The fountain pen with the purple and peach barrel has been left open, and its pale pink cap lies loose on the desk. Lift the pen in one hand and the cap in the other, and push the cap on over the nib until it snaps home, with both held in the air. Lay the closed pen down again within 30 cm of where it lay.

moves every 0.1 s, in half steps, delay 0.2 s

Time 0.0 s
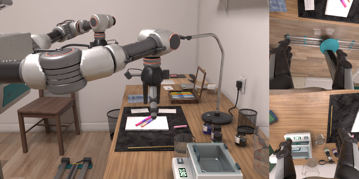C517 R515581465500600500501500600126t500425645i523574647m500574647r477574647e457534406 L454568595500600500499500400126t500576645i523426647m500426647r477426647e396523653

hold
B500502496
B500505484
B500510469
B500516455
B500520444
B498523436
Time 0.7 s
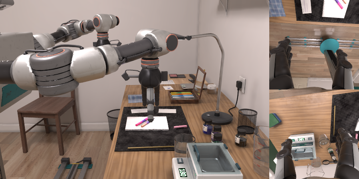C517 R511581455500600500509500600126t500425645i523574647m500574647r477574647e449534401 L462568590500600500491500400126t500576645i523426647m500426647r477426647e409523653

B497525432
B496525430
B495523433
B495520439
B494517449
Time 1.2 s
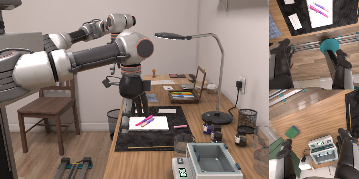C517 R494581429500600500534500594126t500425645i523574647m500574647r477574647e420534393 L480568572500600500466500406126t500576645i523426647m500426647r477426647e446523646

B495513461
B497508476
B498502490
hold
hold
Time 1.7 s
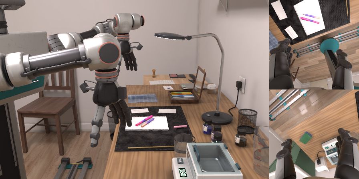C517 R481581418500600500546500589126t500425645i523574647m500574647r477574647e403534392 L486568562500600500454500411126t500576645i523426647m500426647r477426647e462523639

hold
hold
hold
hold
hold
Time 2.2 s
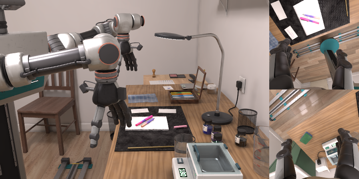C517 R482581418500600500546500589126t500425645i523574647m500574647r477574647e403534392 L486568561500600500454500411126t500576645i523426647m500426647r477426647e461523639

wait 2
Ri500502499r500502499
Ri500510496r500510496
Ri500517491r500517491
Ri500515492r500515492
Ri500516490r500516490
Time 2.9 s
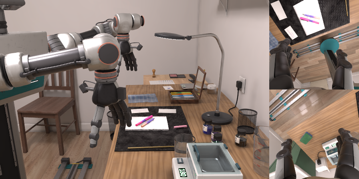C517 R481581418500600500546500589126t500425645i523580644m500574647r477580644e403534392 L486568561500600500454500411126t500576645i523426647m500426647r477426647e461523639

Ri500515489r500515489
Ri500510492r500510492
hold
hold
Li500498499r500498499
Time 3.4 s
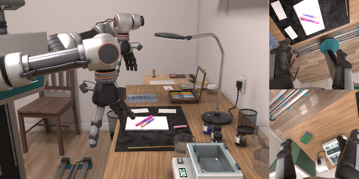C517 R481581418500600500546500589126t500424645i523601631m500574647r477601631e403534392 L486568561500600500454500411126t500576645i523426647m500426647r477426647e461523639

Li500491496r500491496
Li500483491r500483491
Li500481489r500481489
Li500481487r500481487
Li500486490r500486490
Li500492494r500492494
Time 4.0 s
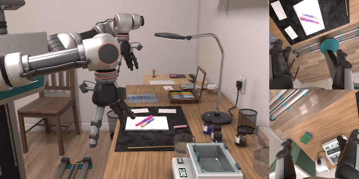C517 R481581418500600500546500589126t500424645i523601631m500574647r477601631e403534392 L486568561500600500454500411126t500576645i523405635m500426647r477405635e461523639

hold
hold
R496502501500494500500t500505500m500495500 L498512499500478500500t500494500m500506500
R493506504502490500500t500511500m500489500 L498526499500456500500t500489500m500511500
R491510504502490500500t500511500m500489500 L500538498500448500500t500489500m500511500
R491510504502488500500t500510499m500489499 L499546496500448500500t500490499m500511499
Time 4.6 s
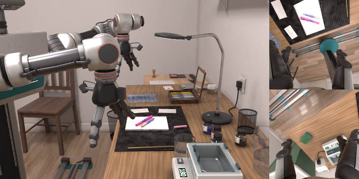C517 R481581418500600500543500590125t500428645i523601631m500570647r477601631e403535391 L486570561500600500465500406124t500572645i523397629m500430647r477397629e461524640

R491512504504488499500t500508499m500489499 L499550494502450500500t500492500m500511500
R489512507504488499500t500507500m500489500 L499552494502450500500t500494500m500511500
R489512505502488500500t500506500m500488500 L499554496500448500500t500494500m500512500
R489512505502488500500t500507500m500487496 L501554496500448500500t500493499m500512497e504506499
R489514507502488500500t500508500m500488492 L502554493500450500500t500492499m500512492e507500494
